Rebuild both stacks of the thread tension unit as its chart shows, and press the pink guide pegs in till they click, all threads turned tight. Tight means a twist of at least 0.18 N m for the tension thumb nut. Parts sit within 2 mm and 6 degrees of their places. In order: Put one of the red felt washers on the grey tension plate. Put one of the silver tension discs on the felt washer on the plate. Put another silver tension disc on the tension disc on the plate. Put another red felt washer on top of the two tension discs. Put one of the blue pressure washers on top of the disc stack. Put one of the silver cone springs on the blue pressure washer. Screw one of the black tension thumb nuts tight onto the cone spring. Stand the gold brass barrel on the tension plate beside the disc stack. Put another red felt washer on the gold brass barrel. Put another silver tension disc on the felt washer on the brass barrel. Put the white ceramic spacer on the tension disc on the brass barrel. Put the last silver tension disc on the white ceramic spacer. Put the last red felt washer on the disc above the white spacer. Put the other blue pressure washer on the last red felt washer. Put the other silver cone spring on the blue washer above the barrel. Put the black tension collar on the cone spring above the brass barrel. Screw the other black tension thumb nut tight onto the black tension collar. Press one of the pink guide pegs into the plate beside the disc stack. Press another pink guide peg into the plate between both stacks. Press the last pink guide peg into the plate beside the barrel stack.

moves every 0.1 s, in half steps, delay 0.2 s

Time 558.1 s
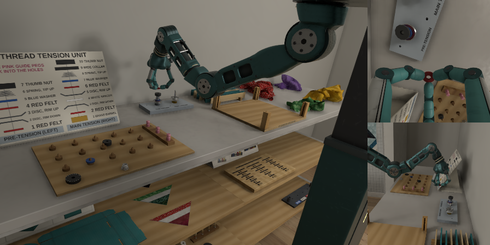C522 R480582531500600500544500410018t500482637i515509636m485509636e530560477

R547500598503520501500i496497498
R547498598503520501500t500503498m505497496
R544498595500518500500i496497497
R537500578500514500500i496497497
R526500556503510501500i495497497
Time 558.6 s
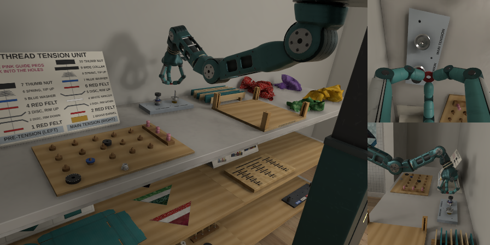C522 R493583557500600500527500404018t500482637i515509636m485509636e536550491

R515498529503506501500
Rt500502498i496497497m504497497
Rt500502499i497498498m503497498
hold
R500504500i497497498
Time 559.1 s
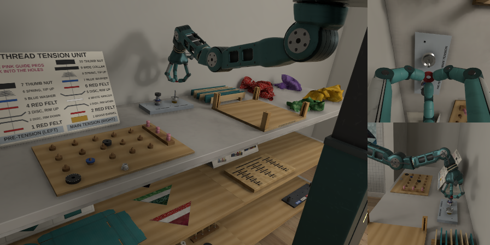C522 R498582567500600500520500402018t500482636i515509636m485509636e539541498

R500512500504500500500i497497498
R499522498507500500500
R499528498
R497530499
R500530500
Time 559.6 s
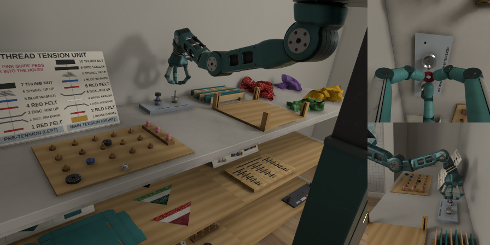C522 R498586567500600503520503402018t500482637i515509636m485509636e539544496

R500530500
R500526500
R500522500
R500526500
R500534500
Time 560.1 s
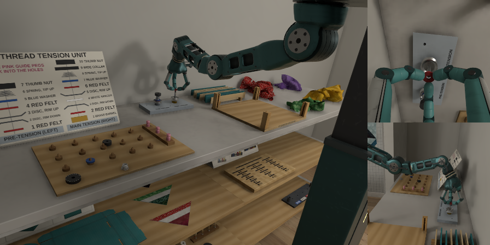C522 R498593567500600503520503402018t500482637i515509636m485509636e539547495

R500536500
R500534500
R500522500
R500510500
Ri498497498
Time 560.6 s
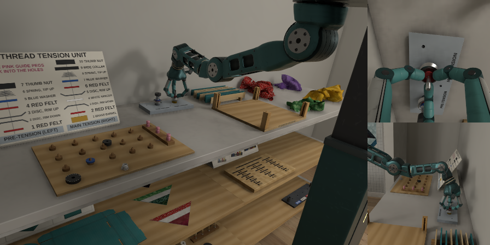C522 R498602567500600503520503402018t500482637i515509636m485509636e540549495

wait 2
Rt500501499i499499499m502499499
Rt500499500i499500500m501500500
Ri501501500m499501500
R500500500t500498500i502501500m498501500
Rt500496500i504502500m496502500
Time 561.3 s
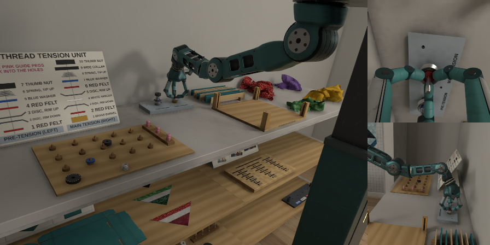C522 R498602567500600503520503402018t500482636i515509636m485509636e540550495

Rt500495500i505503500m495503500
hold
hold
hold
hold
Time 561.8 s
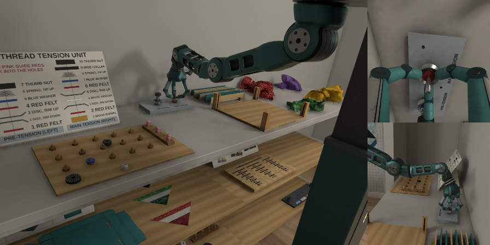C522 R498602567500600503520503402028t500477637i519511636m481511636e540550495

R500484500
R500458500
R498428497t500499500m499501500
R497406490
R490416467500494500500
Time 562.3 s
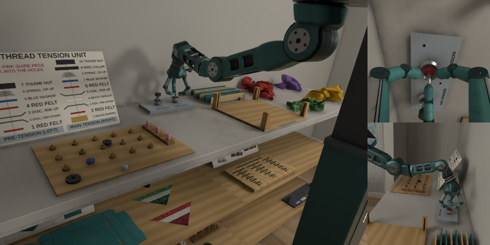C522 R498596567500600503520503402031t500476637i521512636m480512636e540549495

R474454429497486499500
R465488402496482500500
R460500393496480500500
R462502392497480499500
R462502392497480499500
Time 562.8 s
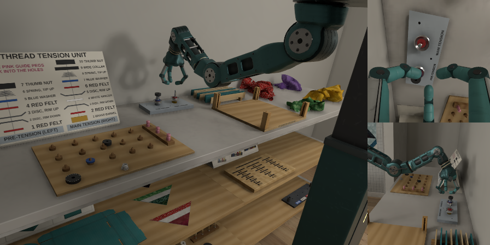C522 R493582554499600503528503404032t500476636i521512636m479512636e537553490

R462504392499480498500
R460504393499478498500
R460502393497476499500
R462502392497476499500
R462502392497476499500
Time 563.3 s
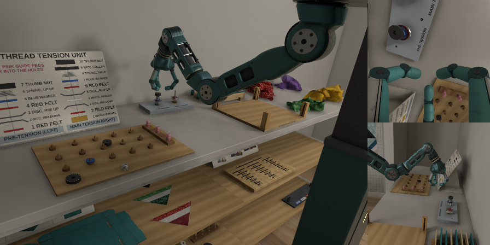C522 R482582523498600502548503412032t500476636i521512636m478512636e532565475

R461500395499476498500
R461500395499476498500
R461500395497476499500
R461500395497474499500
R461500395499474498500
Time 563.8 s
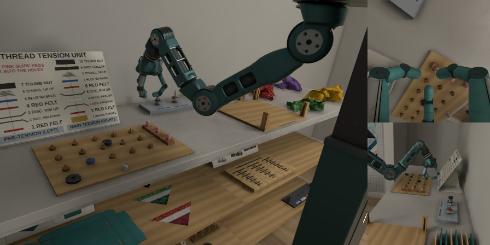C522 R471583495499600501566502425032t500476636i521512636m478512636e528570461

R463502394500474500500
R463500394498474501500
R461500395497474499500
R460500393499474498500
R460500393500474500500
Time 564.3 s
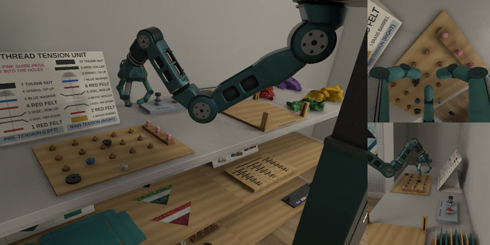C522 R461583467499600501582501443032t500476636i521512636m478512636e523571447

R461498395498476501500
R461498395498476501500
R461500395500476500500
R461502395500476500500
R464504396498476501500
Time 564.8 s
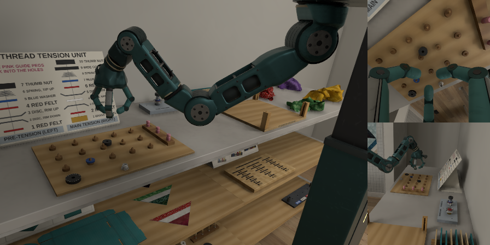C522 R452583441500600500592500461032t500475636i521512636m478512636e518568433

R470526413498480501500
R479564441500488500500
R489582469
R497574490
R500550500
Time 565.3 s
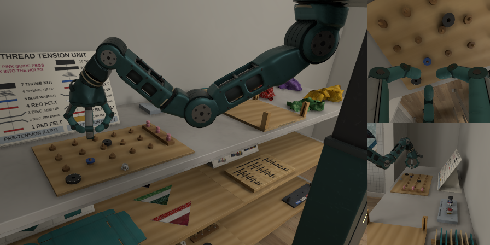C522 R443591416501600501598499479032t500475636i521512636m478512636e516564421

R501524502
hold
hold
R500514500
R500530500
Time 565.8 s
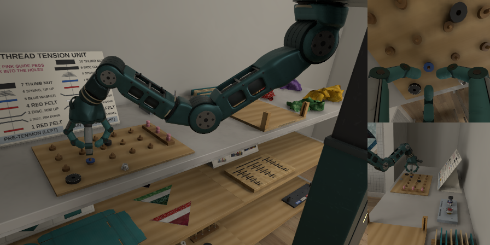C522 R442600416500600500598500479032t500475636i521512636m478512636e520568421

R500540500
R500540500
R500530500
R500518500
R500508500
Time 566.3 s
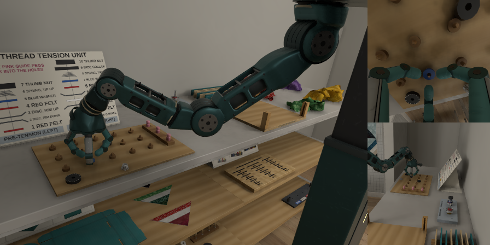C522 R442609416501600500598500479032t500475636i521512636m478512636e521570421

hold
hold
Rt500505500i496498500m504498500
hold
Rt500505500i496498500m504498500
Rt500504500i496498500m504498500
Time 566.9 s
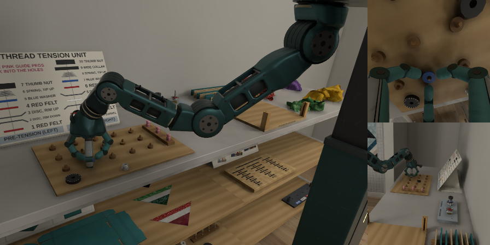C522 R442610415500600500598500479032t500476637i521512636m479512636e522571421

Rt500503500i496498500m504498500
Rt500503500i496498500m504498500
Rt500500499i498499499m502499499
Rt500502498i496498497m504498497
hold
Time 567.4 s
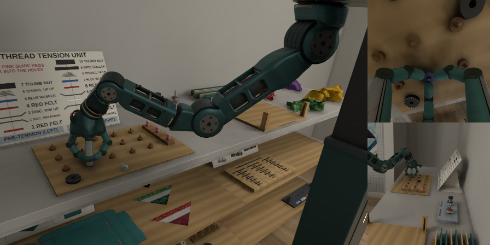C522 R442610415500600500598500479020t500482637i516509637m484510637e522571421

Rt500502498i496497497
Ri495497496m505497496
hold
Rm505497497
R500494500
R501484502
R500466500
R500446500
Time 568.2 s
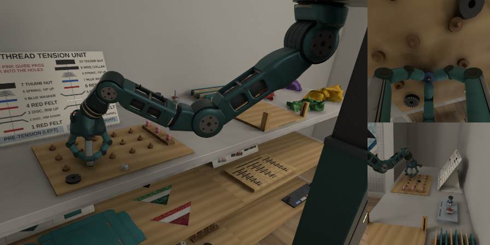C522 R442609415500600500598500479020t500482636i516509636m484509636e522571421

R500424500
R499402503
R508404521500502500500
R520426553500510500500
R531458584499518498500
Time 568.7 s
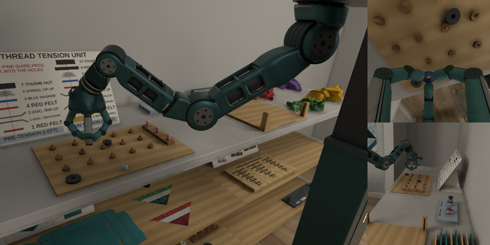C522 R442593416500600500598500479020t500482636i516509636m484509636e518566421

R536482600499522498500
R537496606499522498500
R538500608502524499500
R540500607502524499500
R539500605502526499500
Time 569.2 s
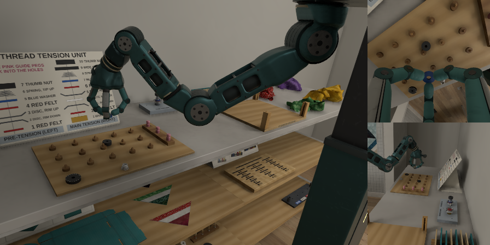C522 R450582437500600499593500464020t500482636i516509636m484509636e518567431

R539500605500526500500
R538500608500526500500
R538500608501526497500
R538500608501526497500
R539500605500526500500
